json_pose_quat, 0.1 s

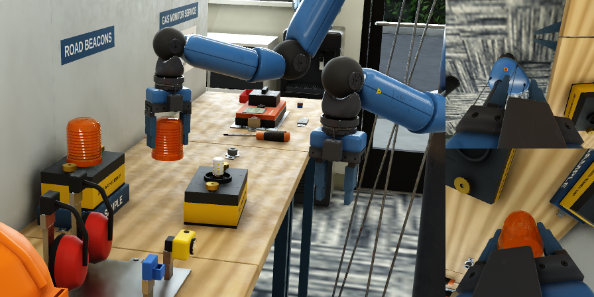R 570 -179 976, 1 0 -100, 99 12 1, 72. L 379 263 972, -1 0 -100, 71 -71 0, 43. Base. Camera 1061 1412 1426, -35 -90 -27, -93 36 3
{"right": {"position": [0.570, -0.179, 0.976], "rotation": [0.004, 0.663, 0.749, 0.005], "gripper": 0.072}, "left": {"position": [0.379, 0.263, 0.972], "rotation": [0.001, -0.924, -0.381, 0.003], "gripper": 0.043}, "base": [0.000, 0.000, 0.000]}

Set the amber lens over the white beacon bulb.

{"right": {"position": [0.555, -0.142, 0.993], "rotation": [0.004, 0.507, 0.862, 0.005], "gripper": 0.067}, "left": {"position": [0.379, 0.264, 0.972], "rotation": [0.000, -0.924, -0.381, 0.003]}}
